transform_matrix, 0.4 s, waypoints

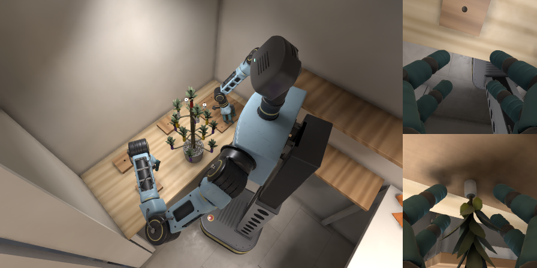R 288 -385 46, -41 -11 -91, 26 -96 0, 45, tips 19 -30 131, 19 31 131, -19 31 131, -19 -30 131. L 430 244 244, 0 0 -100, 0 -100 0, 39, tips 19 28 131, 19 -28 131, -19 -28 131, -19 28 131. Base. Camera 16 495 1201, 27 -49 -83, -87 -50 1
right matrix: 0.873 0.265 -0.410 0.288 0.242 -0.964 -0.108 -0.385 -0.424 -0.004 -0.906 0.046; gripper: 0.045; thumb: 0.019 -0.030 0.131; index: 0.019 0.031 0.131; middle: -0.019 0.031 0.131; ring: -0.019 -0.030 0.131
left matrix: 1.000 0.000 -0.001 0.430 0.000 -1.000 0.000 0.244 -0.001 0.000 -1.000 0.244; gripper: 0.039; thumb: 0.019 0.028 0.131; index: 0.019 -0.028 0.131; middle: -0.019 -0.028 0.131; ring: -0.019 0.028 0.131
base: 0.000 0.000 0.000

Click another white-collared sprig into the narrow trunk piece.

right matrix: 0.875 0.265 -0.406 0.283 0.242 -0.964 -0.109 -0.386 -0.420 -0.003 -0.907 0.040; gripper: 0.028; thumb: 0.019 -0.020 0.131; index: 0.019 0.022 0.131; middle: -0.019 0.022 0.131; ring: -0.019 -0.022 0.131
left matrix: 1.000 0.000 -0.003 0.430 0.000 -1.000 0.000 0.244 -0.003 0.000 -1.000 0.244; index: 0.019 -0.028 0.132; middle: -0.019 -0.028 0.132
